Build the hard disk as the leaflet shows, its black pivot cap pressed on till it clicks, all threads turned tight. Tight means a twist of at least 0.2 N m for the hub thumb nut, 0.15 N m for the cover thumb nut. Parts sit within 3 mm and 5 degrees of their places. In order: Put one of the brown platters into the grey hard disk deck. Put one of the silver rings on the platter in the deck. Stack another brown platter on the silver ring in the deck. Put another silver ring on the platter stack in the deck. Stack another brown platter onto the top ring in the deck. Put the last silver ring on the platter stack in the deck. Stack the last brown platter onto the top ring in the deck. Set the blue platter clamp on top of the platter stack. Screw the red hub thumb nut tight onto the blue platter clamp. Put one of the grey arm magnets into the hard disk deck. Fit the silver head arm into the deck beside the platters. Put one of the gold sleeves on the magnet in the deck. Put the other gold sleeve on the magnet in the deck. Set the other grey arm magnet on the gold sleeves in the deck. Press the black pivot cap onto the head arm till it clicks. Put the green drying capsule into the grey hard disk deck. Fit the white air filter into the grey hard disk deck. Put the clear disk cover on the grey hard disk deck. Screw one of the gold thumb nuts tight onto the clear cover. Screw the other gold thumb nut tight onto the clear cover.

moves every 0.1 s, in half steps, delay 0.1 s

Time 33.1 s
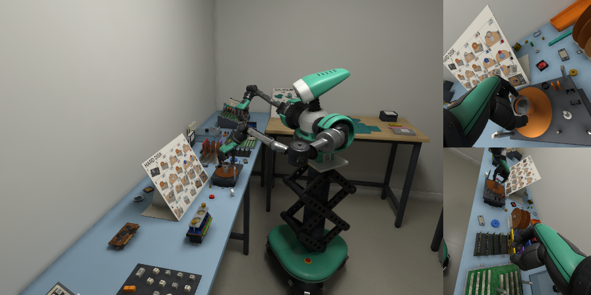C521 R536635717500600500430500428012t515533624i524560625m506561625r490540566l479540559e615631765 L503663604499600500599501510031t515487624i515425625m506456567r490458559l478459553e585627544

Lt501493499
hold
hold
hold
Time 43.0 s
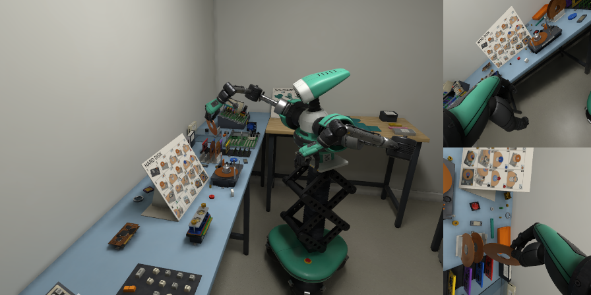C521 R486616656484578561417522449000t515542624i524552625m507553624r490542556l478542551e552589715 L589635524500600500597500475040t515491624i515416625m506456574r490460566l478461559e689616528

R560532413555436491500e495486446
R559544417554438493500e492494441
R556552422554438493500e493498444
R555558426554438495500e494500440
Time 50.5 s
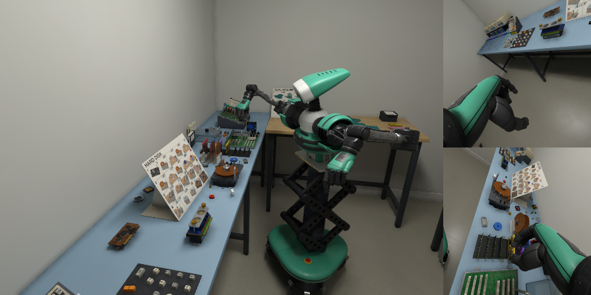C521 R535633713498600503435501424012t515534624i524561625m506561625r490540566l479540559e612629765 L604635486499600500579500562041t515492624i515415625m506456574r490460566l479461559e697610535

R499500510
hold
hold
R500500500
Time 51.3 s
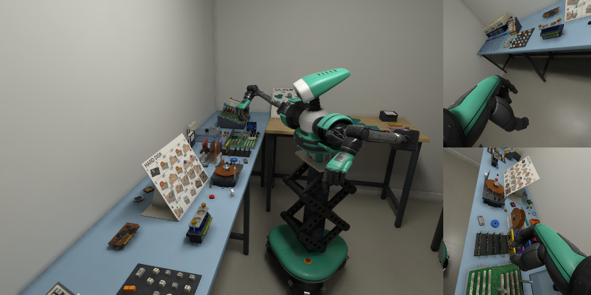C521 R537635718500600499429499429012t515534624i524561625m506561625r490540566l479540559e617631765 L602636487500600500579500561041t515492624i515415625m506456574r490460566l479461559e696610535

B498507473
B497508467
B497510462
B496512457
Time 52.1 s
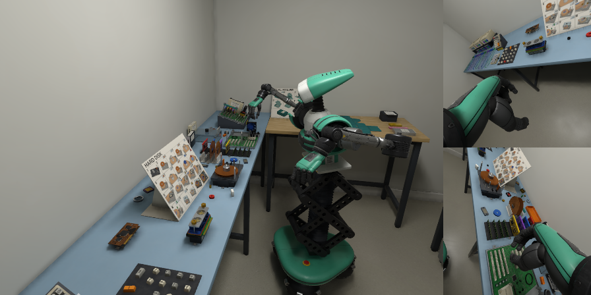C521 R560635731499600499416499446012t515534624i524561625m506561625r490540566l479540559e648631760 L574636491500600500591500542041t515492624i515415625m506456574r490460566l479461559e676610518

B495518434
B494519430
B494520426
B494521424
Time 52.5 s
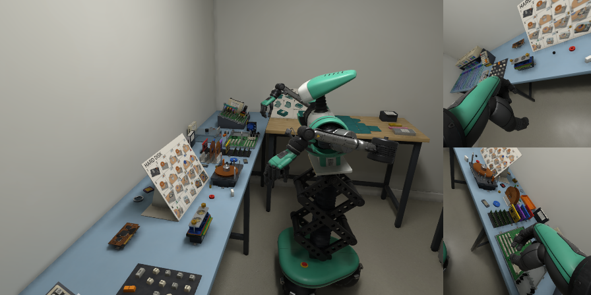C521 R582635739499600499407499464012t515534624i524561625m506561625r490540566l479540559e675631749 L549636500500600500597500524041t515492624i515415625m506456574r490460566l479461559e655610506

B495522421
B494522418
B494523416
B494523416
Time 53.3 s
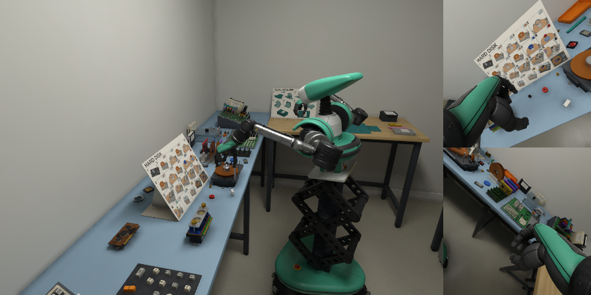C521 R642635737499600500401499512012t515534624i524561625m506561625r490540566l479540559e728631702 L500636543500600500597500475041t515492624i515415625m506456574r490460566l479461559e595610498

B494523415
B494523415
B494523416
B494522419
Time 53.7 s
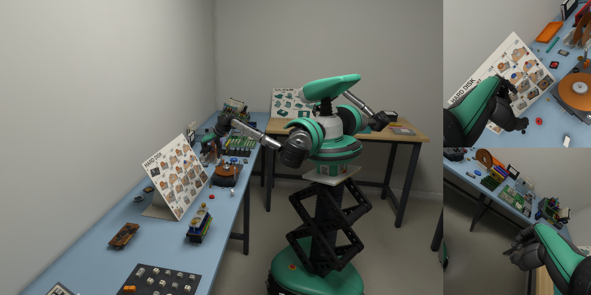C521 R671635724499600500407499537012t515534624i524561625m506561625r490540566l479540559e746631669 L484636573500600500587500451041t515492624i515415625m506456574r490460566l479461559e565610506

B494521422
B494521424
B494520426
B495519430
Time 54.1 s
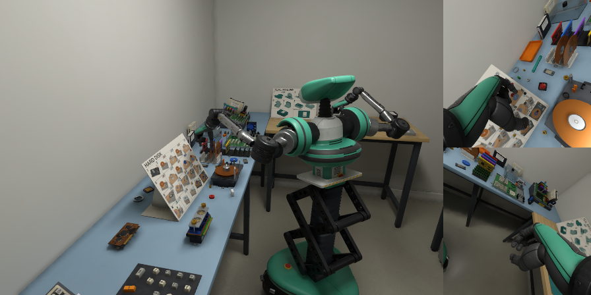C521 R694635707499600500419499558012t515534624i524561625m506561625r490540566l479540559e753631635 L477636604500600500573500432041t515492624i515415625m506456574r490460566l479461559e539610519

B495518435
B495517439
B495515443
B496514447
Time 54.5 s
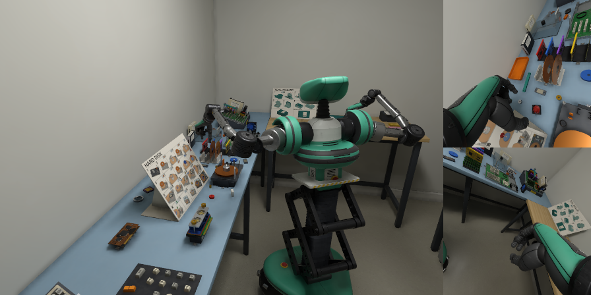C521 R709635688499600501432499573012t515534624i524561625m506561625r490540566l479540559e754631606 L476636630500600500558500419041t515492624i515415625m506456574r490460566l479461559e521610535

B496513452
B497512458
B497510464
B497508469
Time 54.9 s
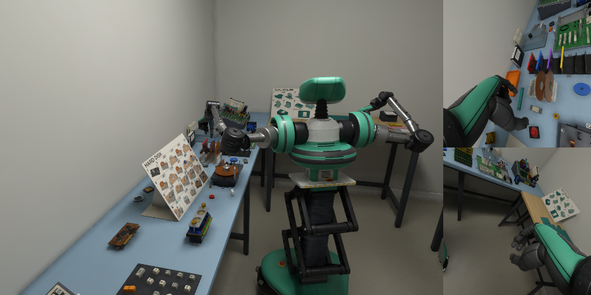C521 R718635673499600501443499582012t515534624i524561625m506561625r490540566l479540559e750631585 L479636650500600500546500411041t515492624i515415625m506456574r490460566l479461559e509610549

B498507474
B498505480
B499504487
B499502493
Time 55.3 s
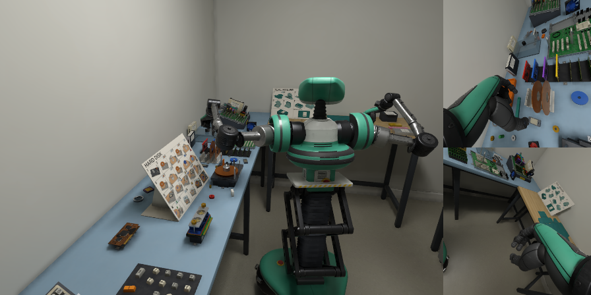C521 R722635664499600501450499586012t515534624i524561625m506561625r490540566l479540559e747631574 L482636660500600500538500408041t515492624i515415625m506456574r490460566l479461559e504610557

hold
hold
hold
hold
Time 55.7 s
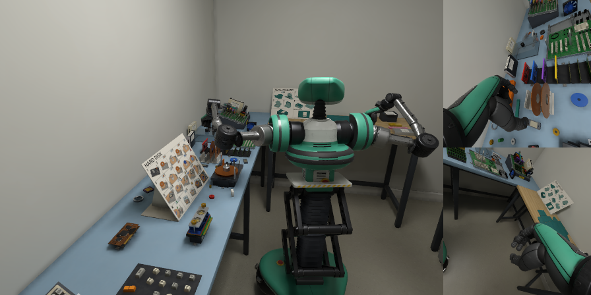C521 R723635662499600501451499587012t515534624i524561625m506561625r490540566l479540559e747631572 L482636661500600500537500407041t515492624i515415625m506456574r490460566l479461559e503610558

hold
L476512497500482500500
L452524492500462500500
L426536489500444500500
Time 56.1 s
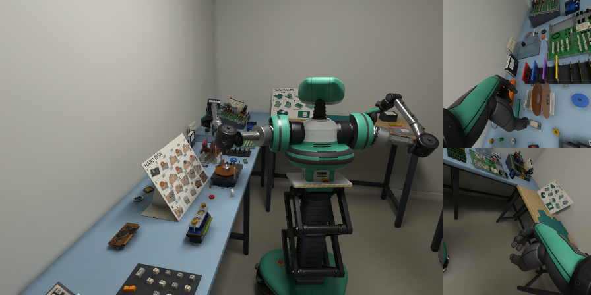C521 R723635662499600501451499587012t515534624i524561625m506561625r490540566l479540559e747631572 L481637661500600500542500409041t515492624i515415625m506456574r490460566l479461559e503609558

L408546486500430500500
L400550486499422502500
L396548485499420502500e480496542
L396548485499418502500
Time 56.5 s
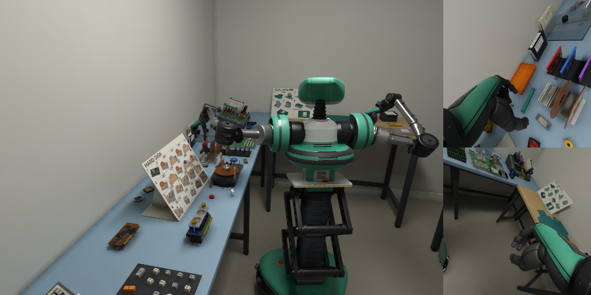C521 R723635662499600501451499587012t515534624i524561625m506561625r490540566l479540559e747631572 L462646658501600500579499439041t515492624i515415625m506456574r490460566l479461559e503605561

L396548486499418502500
L394550486497418503500
L394550486499418504500
L396552486499418504500
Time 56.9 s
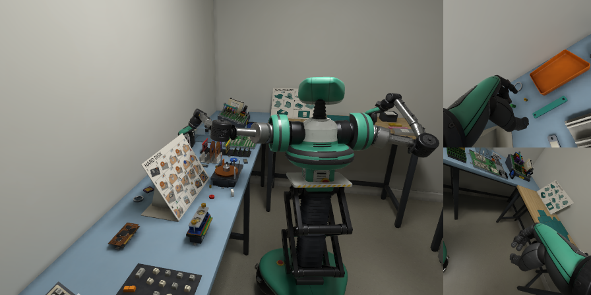C521 R723635662499600501451499587012t515534624i524561625m506561625r490540566l479540559e747631572 L440656655501600500600499495041t515492624i515415625m506456574r490460566l479461559e497607574

L398552485499424502500
L404554487499444502500
L408556488499468502500
L424554488499486502500
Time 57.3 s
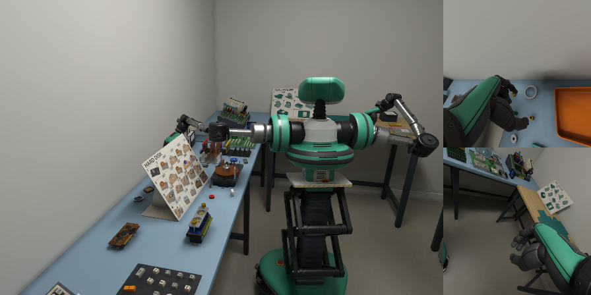C521 R723635662499600501451499587012t515534624i524561625m506561625r490540566l479540559e747631572 L418667652501600501589499545041t515492624i515415625m506456574r490460566l479461559e493616596

L444550492
L468536497
L489522501499500502500
L498508499
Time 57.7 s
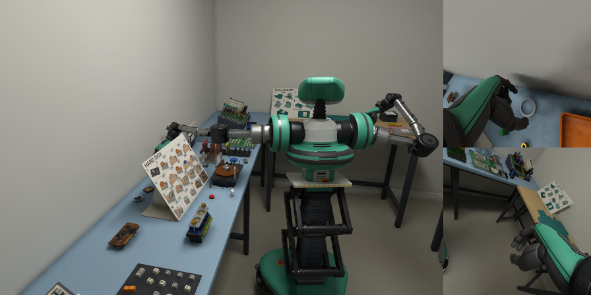C521 R723635662499600501451499587012t515534624i524561625m506561625r490540566l479540559e747631572 L406678650501600501586499551041t515492624i515415625m506456574r490460566l479461559e495624611

hold
hold
hold
hold
hold
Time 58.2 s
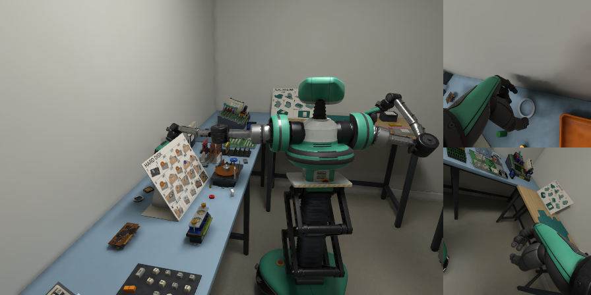C521 R723635662499600501451499587012t515534624i524561625m506561625r490540566l479540559e747631572 L405679650500600500586500551041t515492624i515415625m506456574r490460566l479461559e496624612

hold
L502524499
L504546499
L502546499
L500532500
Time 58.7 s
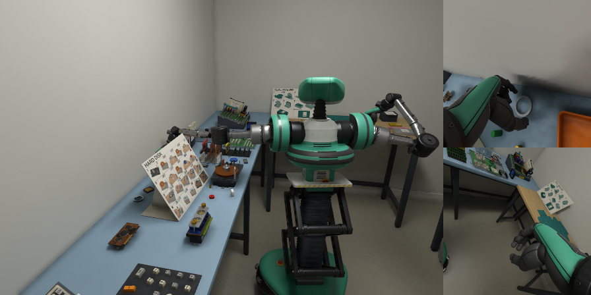C521 R723635662499600501451499587012t515534624i524561625m506561625r490540566l479540559e747631572 L406685650500600500586500551041t515492624i515415625m506456574r490460566l479461559e496626612

L500516500
hold
hold
L499510502498500499500
hold
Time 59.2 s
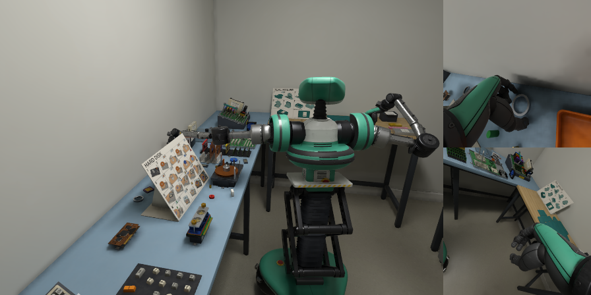C521 R723635662499600501451499587012t515534624i524561625m506561625r490540566l479540559e747631572 L406687650500600501586500551041t515492624i515415625m506456574r490460566l479461559e496627613

Lt500501501
Lt500497501i500503500
L499506502t500495500i500505500
L499504502t500497500
Li500505500
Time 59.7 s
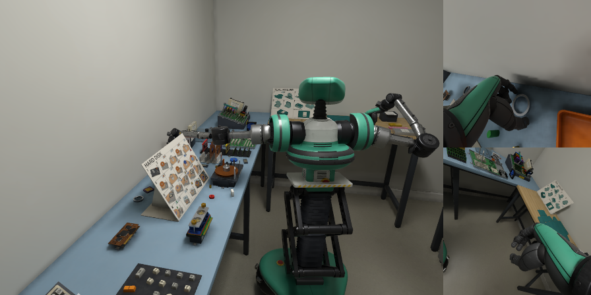C521 R723635662499600501451499587012t515534624i524561625m506561625r490540566l479540559e747631572 L406687650500600501586499552040t515491625i515416625m506456574r490460566l479461559e496627613

L500504500500500500500t500496500i500505500
Li500505500
Li500505500
Lt500496500
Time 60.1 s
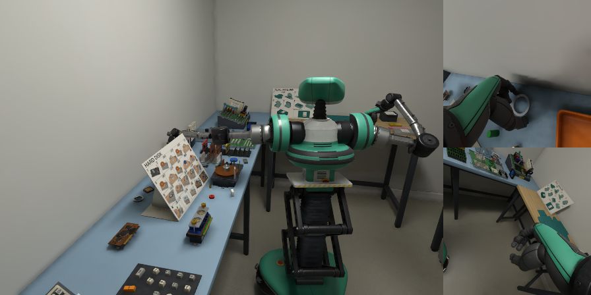C521 R723635662499600501451499587012t515534624i524561625m506561625r490540566l479540559e747631572 L406687650500600501586499552037t515489624i515419625m506456574r490460566l479461559e496627613

Lt500496500i500505500
Li500505500
Lt500496500i500505500
Lt500495500i501506500
hold
L499504502t500495500
L499502502t500496499
Lt501494499i501507499m500500497r500500497l500499498
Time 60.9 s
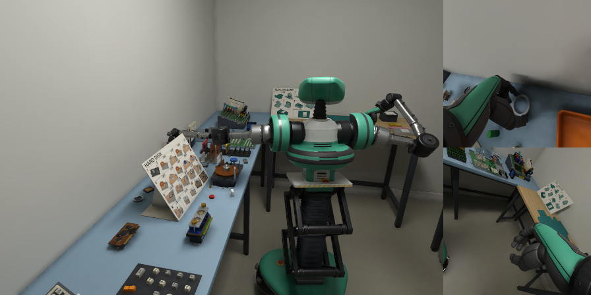C521 R723635662499600501451499587012t515534624i524561625m506561625r490540566l479540559e747631572 L406687650500600500586500552032t515487625i515423626m506456574r490460566l479461559e496627613

Ll501500497
Lt501494500i501508499m500500497r500500497l501500497
Lt500494500m500500497r500500497l501499498
Li501507499m500500497r500500497l500499498
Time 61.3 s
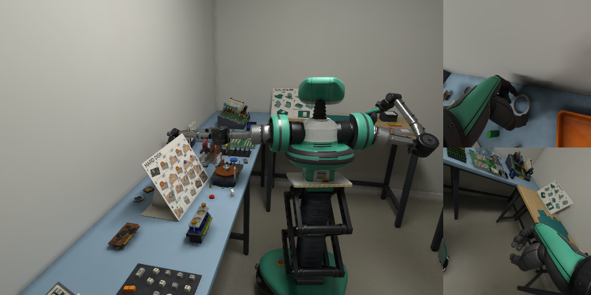C521 R723635662499600501451499587012t515534624i524561625m506561625r490540566l479540559e747631572 L406687650500600500586500552031t515486624i515424625m506456571r490460563l479461557e496627613

L499498502
L499488502m500500497r500499498l500500498
L502474501500502500500
L515454504500508500500
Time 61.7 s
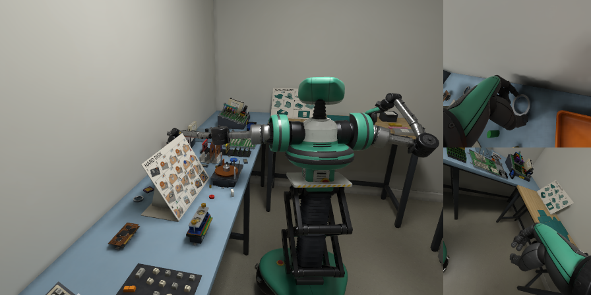C521 R723635662499600501451499587012t515534624i524561625m506561625r490540566l479540559e747631572 L406686651500600500586499551031t515486625i515425625m506456568r490460560l479460554e496627613

L530438511500516500500
L556430522500528500500
L578428533501536498500
L593432537501538498500e501456425
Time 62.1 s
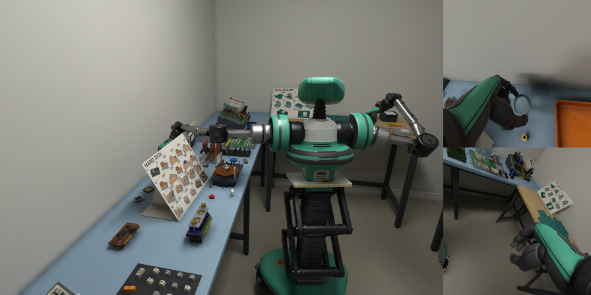C521 R723635662499600501451499587012t515534624i524561625m506561625r490540566l479540559e747631572 L412674653500600500591500541031t515486625i515425625m506456566r490459560l478460554e494619600

L598440541501540498500e503472440
L602446542499540498500
L604448543499540498500
L604454545501540498500
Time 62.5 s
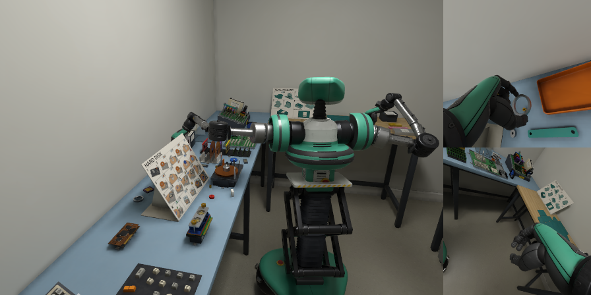C521 R723634662499600501451499587012t515534624i524561625m506561625r490540566l479540559e747631572 L433661662499600500599501513031t515486625i515425625m506456566r490459560l478460554e494611587

L606456545501540496500
L607456548501540496500
L607458548501540498500
L608462546501540498500
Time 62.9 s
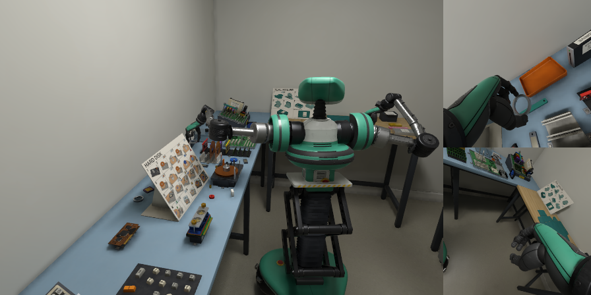C521 R723635662499600501451499587012t515534624i524561625m506561625r490540566l479540559e747631572 L455651671500600500599500484031t515486625i515425625m506456566r490459560l478460554e495609582

L608464546501540498500
L609468546499540498500
L611470549501542498500
L609474548501540498500
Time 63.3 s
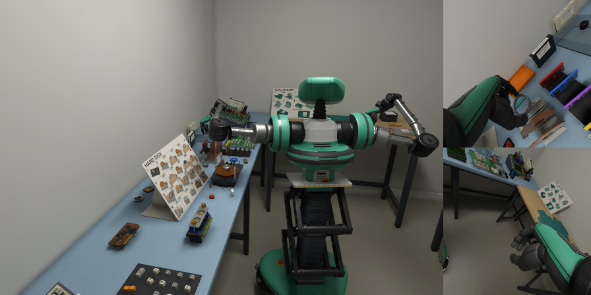C521 R723635662499600501451499587012t515534624i524561625m506561625r490540566l479540559e747631572 L478644680500600500590500456031t515486625i515425625m506456566r490459560l478460554e494610585

L609476546500540500500
L611482547500540500500
L611486547501540498500
L609498546501538498500
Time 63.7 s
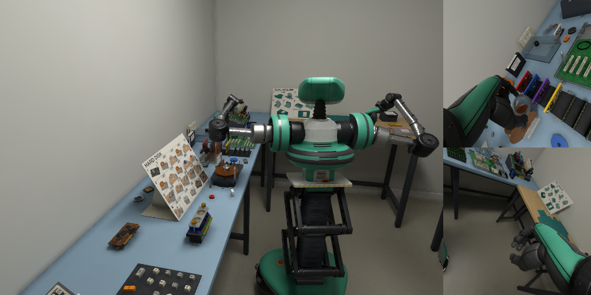C521 R723635662499600501451499587012t515534624i524561625m506561625r490540566l479540559e747631572 L502639690499600500573500431031t515486625i515425625m506456566r490459560l478460554e493614595

L602508542501536498500
L578522533500530500500
L550530521500522500500
L524522509501512498500t501493499i500506499r500499499
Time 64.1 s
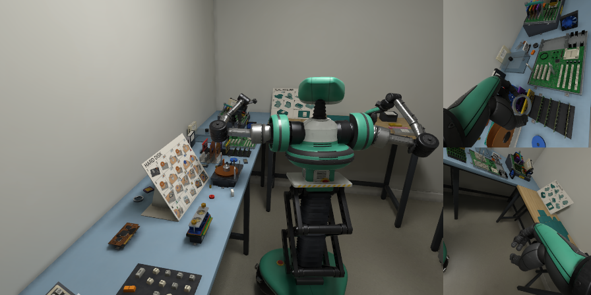C521 R723635663499600501451499587012t515534624i524561625m506561625r490540566l479540559e747631572 L523640699499600500552500415031t515486625i515425625m506456566r490459560l479460554e495619608

hold
hold
hold
hold
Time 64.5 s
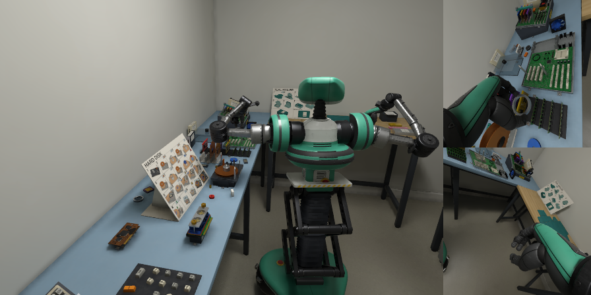C521 R723635662499600501451499587012t515534624i524561625m506561625r490540566l479540559e747631572 L526643700500600500548500412031t516486624i515424625m506456566r490458559l479460553e495620609

B500499504
B500498511
B501496519
B502494526
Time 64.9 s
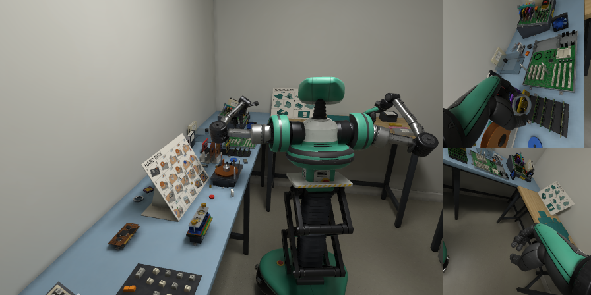C521 R722635665499600501449499586012t515534624i524561625m506561625r490540566l479540559e747631574 L524643698500600500550500413031t516486624i515424625m506456566r490458559l479460553e495620607

B502492533
B502490540
B502489547
B503488554
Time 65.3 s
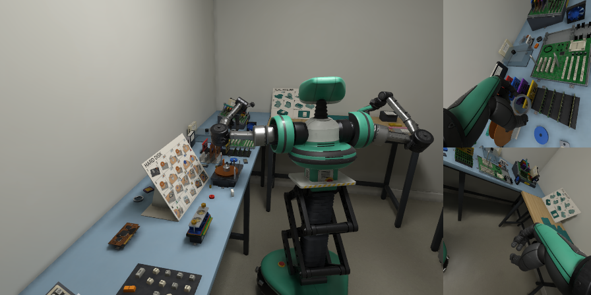C521 R716635676499600501440499580012t515534624i524561625m506561625r490540566l479540559e750631587 L516643688500600500559500419031t516486624i515424625m506456566r490458559l479460553e496620596

B503487560
B504485565
B504484570
B504483574
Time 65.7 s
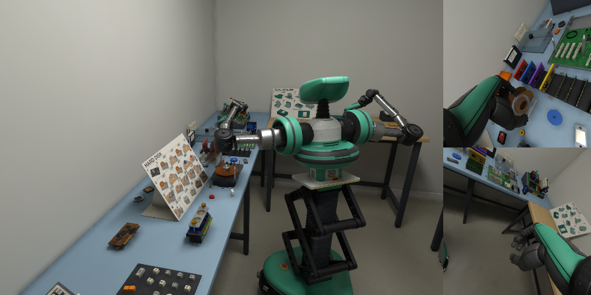C521 R703634693499600500427499568012t515534624i524561625m506561625r490540566l479540559e753631611 L504643669500600500572500431031t516486624i515424625m506456566r490458559l479460553e501620575

B504482577
B505482580
B505482582
B505481584
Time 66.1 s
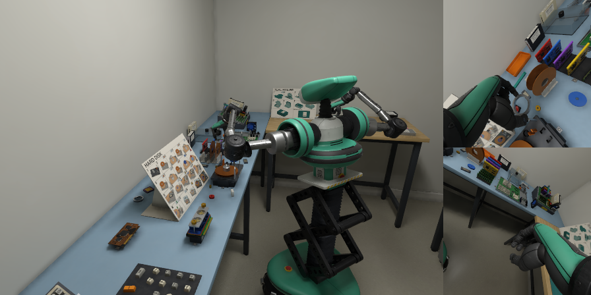C521 R682635711499600500413499549012t515534624i524561625m506561625r490540566l479540559e750631642 L495643641500600500587500450031t516486624i515424625m506456566r490458559l479460553e513620550

Lt499494500 B505481584
B506481584
B505481584
B505481583
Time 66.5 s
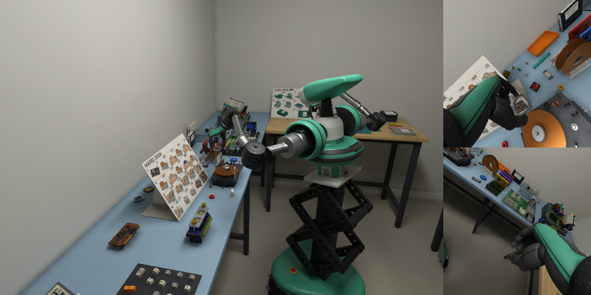C521 R656635724499600500403499525012t515534624i524561625m506561625r490540566l479540559e739631675 L492643610500600500596500473031t515486625i515425625m506456566r490458559l479460553e532620526

B505482580
B505482577
B504483573
B504484569
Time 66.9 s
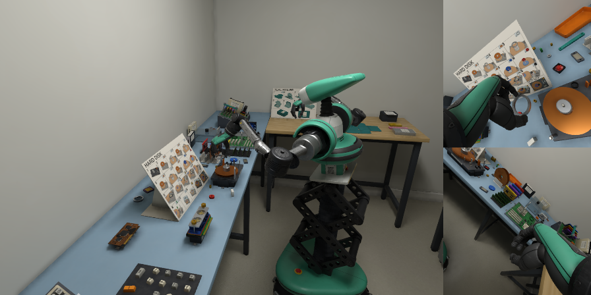C521 R628635731499600500400499502012t515534624i524561625m506561625r490540566l479540559e721631703 L496643581500600500600500497031t515486625i515425625m506456566r490458559l479460553e556620509

B504486564
B503487560
B503488554
B502489547
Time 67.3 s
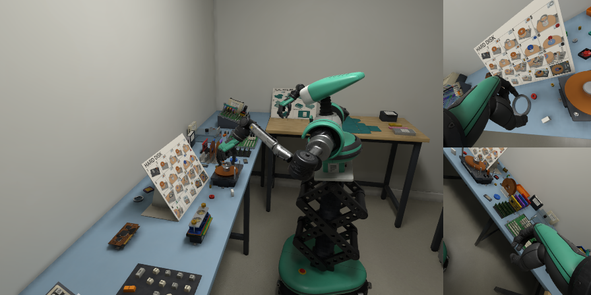C521 R606635731499600499401499483012t515534624i524561625m506561625r490540566l479540559e701631721 L504643559500600500599500515031t515486625i515425625m506456566r490458559l479460553e578620499

B502491540
B502493533
B501494526
B501496518
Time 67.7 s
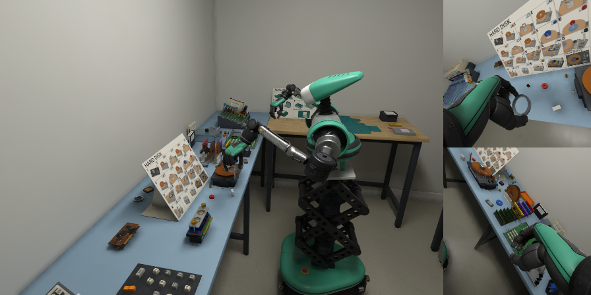C521 R593635729499600499404499472012t515534624i524561625m506561625r490540566l479540559e687631731 L511643546500600500596500527031t515486625i515425625m506456566r490458559l479460553e592620495

B500497510
hold
hold
Lt501493499
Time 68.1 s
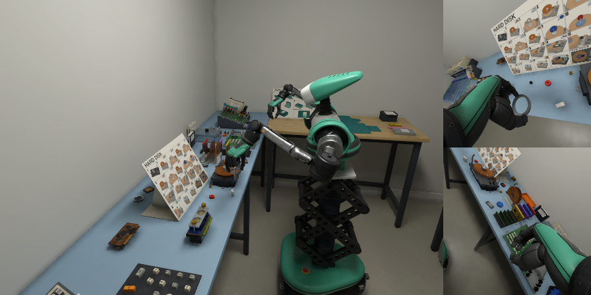C521 R590635729499600499405499469012t515534624i524561625m506561625r490540566l479540559e683631734 L513643544500600500596500529031t515486625i515425625m506456566r490458559l479460553e597620494

hold
hold
hold
L497490524500508500500
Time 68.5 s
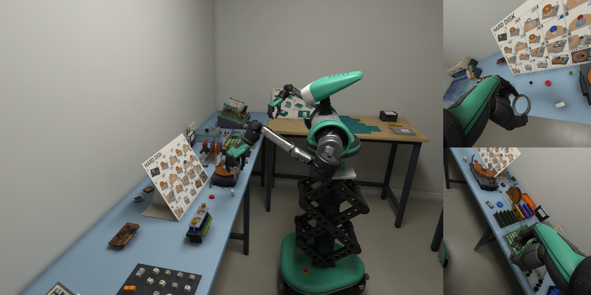C521 R590635729499600499405499470012t515534624i524561625m506561625r490540566l479540559e683631734 L513643544500600500596500529031t515486624i515424625m506456566r490458559l479460553e597620494

L493484552500518500500
L486492583500526500500
L484506606500532500500
L483520618500536500500
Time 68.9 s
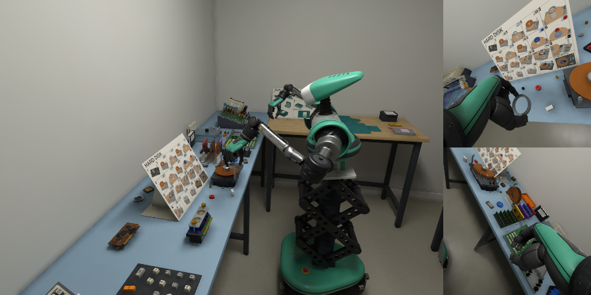C521 R590635728499600499405499470012t515534624i524561625m506561625r490540566l479540559e683631734 L511642557500600500599500515031t515486624i515424625m506456566r490458559l479460553e589623498

L483528618500538500500
L484534618502538501500e443526554
L486540615502538501500e451524553
L485546610501538502500e458526552
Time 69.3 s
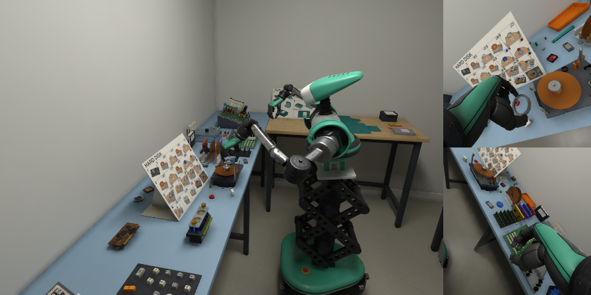C521 R590635729499600499405499470012t515534624i524561625m506561625r490540566l479540559e683631734 L508648582501600500599499487031t515486624i515424625m506456566r490458559l479460553e575630510

L485550604501536502500
L489552582502532501500
L492546556502524501500
L497532526502514501500
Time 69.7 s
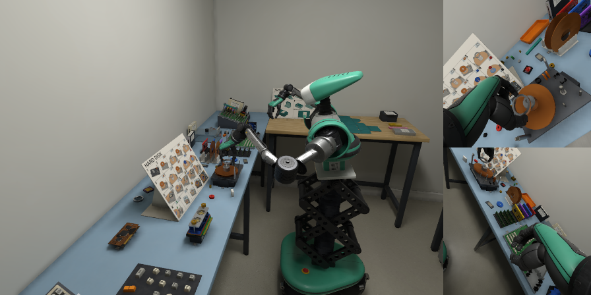C521 R590635729499600499405499470012t515534624i524561625m506561625r490540566l479540559e683631734 L505659602501600500593499462031t515486624i515424625m506456566r490458559l479460553e567635521

L500518506
L501506498
hold
L500500500
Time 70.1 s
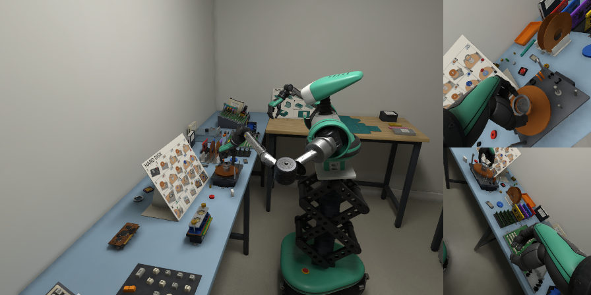C521 R590635729499600499405499470012t515534624i524561625m506561625r490540566l479540559e683631734 L504662604500600500591500459031t515486624i515424625m506456566r490458559l479460553e567637522

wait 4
L498502499
L496504499
L494508498498500499500
L495508496
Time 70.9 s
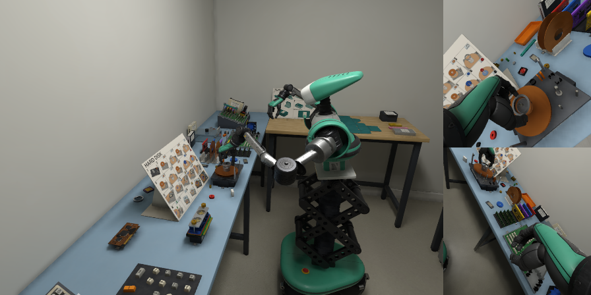C521 R590635729499600499405499470012t515534624i524561625m506561625r490540566l479540559e683631734 L504663604500600500591500459031t515486624i515424625m506456566r490458559l479460553e567638522

L497508497
L498506499
L498506499
L500506500
